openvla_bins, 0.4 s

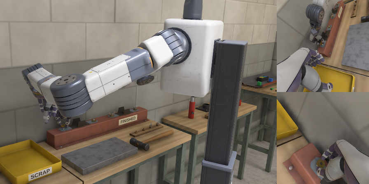R -381 165 1519, -5 96 26, -92 -14 37, 10, tips 15 29 124, 15 63 125, 7 45 63, -10 43 56, -22 42 50. L -360 102 1217, -5 96 26, -2 26 -97, 64, tips 15 -8 124, 21 -86 126, 4 -86 126, -13 -86 122, -28 -88 109. Base. Camera 669, 5 -96 -26

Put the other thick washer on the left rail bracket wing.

128 134 130 128 128 128 0 128 128 128 128 128 128 128 128 128 128 128 128 128 128 128 128 128 128 128 128 128 169 128 128 128 128 128 128 128 128 128 128 128 128 128 128 128 128 128 128
